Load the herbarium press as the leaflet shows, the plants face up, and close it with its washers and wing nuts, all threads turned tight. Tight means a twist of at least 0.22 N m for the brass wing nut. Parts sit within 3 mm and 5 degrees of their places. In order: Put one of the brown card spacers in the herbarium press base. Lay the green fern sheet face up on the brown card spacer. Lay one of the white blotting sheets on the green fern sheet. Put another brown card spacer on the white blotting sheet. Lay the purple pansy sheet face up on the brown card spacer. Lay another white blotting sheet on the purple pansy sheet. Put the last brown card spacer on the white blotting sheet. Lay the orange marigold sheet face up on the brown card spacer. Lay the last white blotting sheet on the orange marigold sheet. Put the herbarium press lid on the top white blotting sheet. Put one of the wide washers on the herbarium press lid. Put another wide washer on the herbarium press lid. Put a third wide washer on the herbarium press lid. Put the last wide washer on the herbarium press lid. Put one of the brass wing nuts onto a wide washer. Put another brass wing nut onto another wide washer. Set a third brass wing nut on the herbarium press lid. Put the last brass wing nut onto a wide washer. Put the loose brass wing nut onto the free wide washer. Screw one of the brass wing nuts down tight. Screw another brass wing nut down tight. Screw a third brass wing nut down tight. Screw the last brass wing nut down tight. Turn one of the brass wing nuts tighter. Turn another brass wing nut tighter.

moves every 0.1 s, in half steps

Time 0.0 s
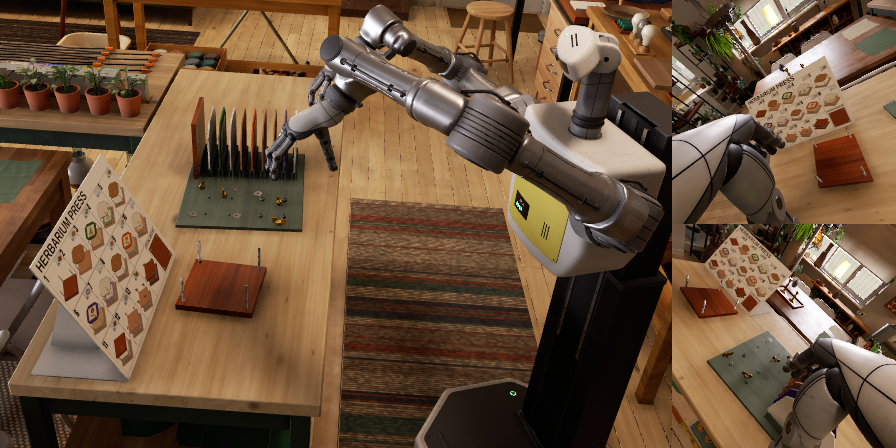C533 R512710704500600500404500471104t509490633i525612635m507613635r489613631e600704753 L494688585500600500596500529104t509510633i525388635m506387635r489387631e568633519

R503500497 L504500499
hold
Rr500489501
R503500500r499455493 L503502497
Ri501500500r499437468
Rr500448443
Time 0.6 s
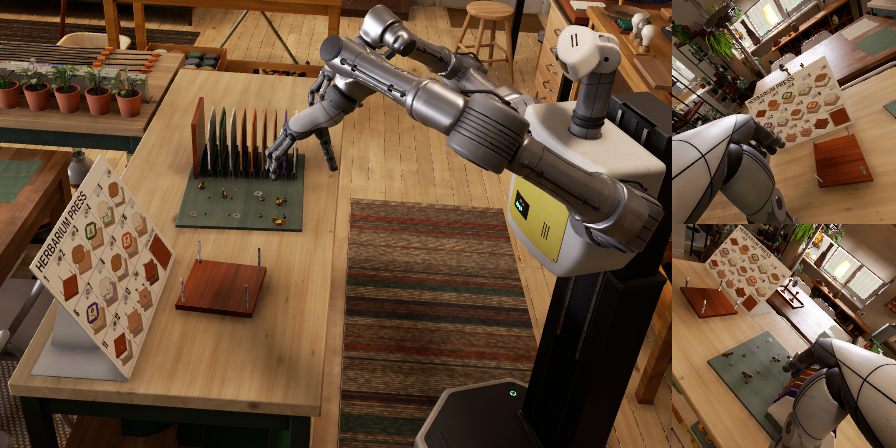C533 R512710704500600500404500471104t509490633i525612635m507613635r488566621e600704753 L494688584500600500596500529104t509510633i525388635m506387635r489387631e568633519

Rr500477450
Rr501496474
hold
Rt500502501i500499500
R504488499498500504500t501506501i500496501m500496500 L510500488
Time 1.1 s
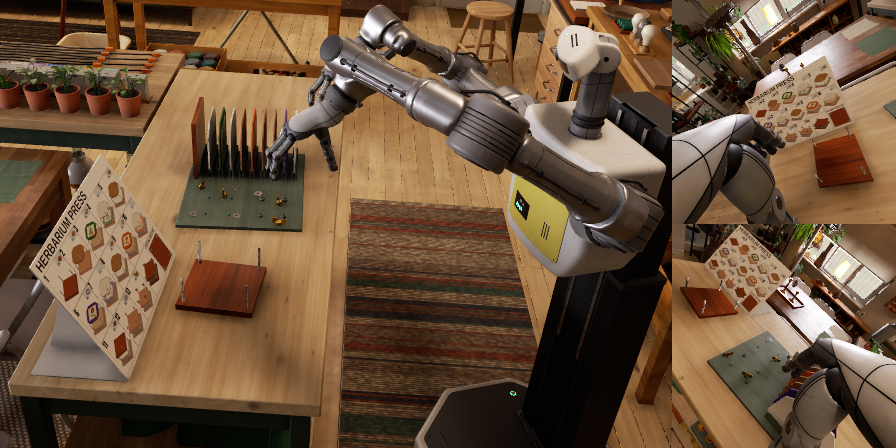C533 R512710704500600500404500471104t509491633i526611635m507613635r489543572e600704753 L494688584500600500596500529104t509510633i525388635m506387635r489387631e568633519

R504470499498498510500t501509501i500493500m500493500 L523498469500498500500
R506458497498498513500t502510500i500491500m500490500 L540494443500496500500
R506454497495498513500i500490500m500490500 L554492421500494500500
R506466497497498508500i500490500m500489500 L560494410500494500500
R504486499t500502499i500490500m500489500 L562496408500494500500
